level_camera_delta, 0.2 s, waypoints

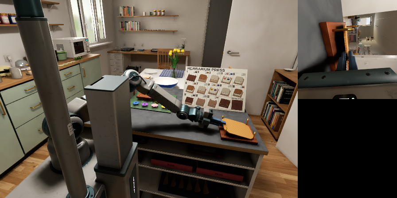R 407 509 779, 95 19 -26, 19 -98 -5, 6. Base. Camera 560, 0 42 91, 100 1 0

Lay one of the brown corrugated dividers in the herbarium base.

R500500500501500500527 B500500500
